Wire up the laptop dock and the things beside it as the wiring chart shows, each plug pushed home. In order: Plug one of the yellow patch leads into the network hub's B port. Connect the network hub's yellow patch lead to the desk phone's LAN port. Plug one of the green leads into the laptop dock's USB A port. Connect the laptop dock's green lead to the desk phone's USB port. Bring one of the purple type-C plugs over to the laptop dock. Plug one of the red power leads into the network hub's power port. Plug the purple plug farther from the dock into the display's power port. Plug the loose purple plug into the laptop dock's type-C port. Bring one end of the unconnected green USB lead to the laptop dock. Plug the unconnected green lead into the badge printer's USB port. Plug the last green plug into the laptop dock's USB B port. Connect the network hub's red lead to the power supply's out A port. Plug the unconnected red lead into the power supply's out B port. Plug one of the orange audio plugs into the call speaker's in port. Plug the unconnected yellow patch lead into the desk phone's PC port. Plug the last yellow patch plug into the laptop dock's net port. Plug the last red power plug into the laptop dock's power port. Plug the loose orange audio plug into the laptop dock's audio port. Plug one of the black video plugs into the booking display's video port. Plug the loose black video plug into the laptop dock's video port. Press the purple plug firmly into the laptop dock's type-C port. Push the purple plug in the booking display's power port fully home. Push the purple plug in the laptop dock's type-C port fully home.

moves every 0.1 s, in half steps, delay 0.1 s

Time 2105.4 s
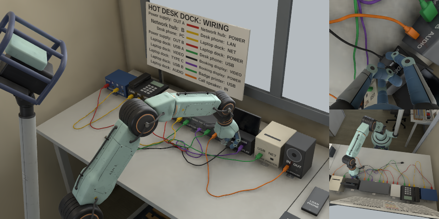C535 R546782580514597521563475574023t500528602i517503648m486499647e465700525

R505500504502502499500
hold
hold
hold
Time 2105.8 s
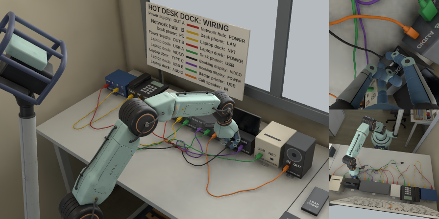C535 R546782580514597520564475573023t500528602i517503648m486499647e465700525

hold
R503500501
R502500499
R501500497
R499500498
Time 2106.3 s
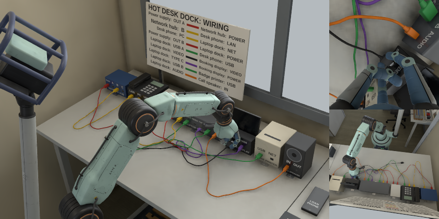C535 R546782580514597520564475573023t500528602i517503648m486500647e465700525

hold
hold
hold
hold
hold
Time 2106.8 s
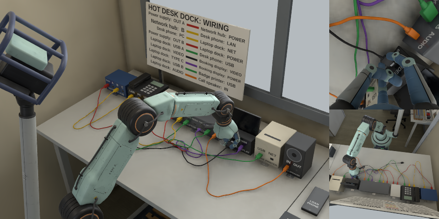C535 R546782580514597521564475573024t500528602i516505649m486501648e464700524

hold
R501500497
hold
R499500498
hold
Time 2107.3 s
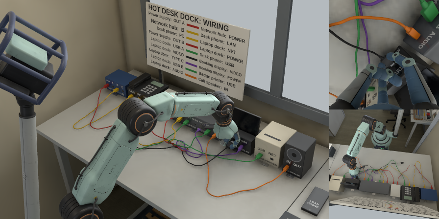C535 R546782579515597521564475573024t500528602i516506649m485502648e464699524

hold
hold
hold
hold
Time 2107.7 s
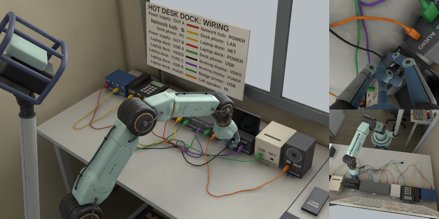C535 R546782579515597521564475573024t500528602i516507649m485502648e464699524

hold
R499500498
hold
hold
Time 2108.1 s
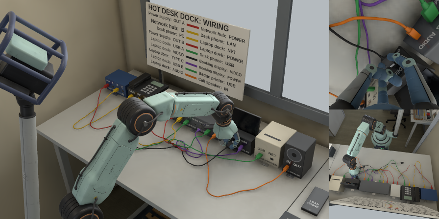C535 R546782579515597521564475573024t500528602i516508649m485502648e464699524

hold
hold
hold
hold
R499500498
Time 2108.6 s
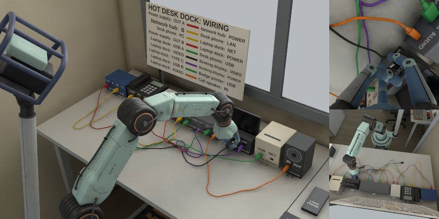C535 R546782579515597521564475573024t500528602i515508649m485502648e464699524

hold
hold
hold
hold
hold
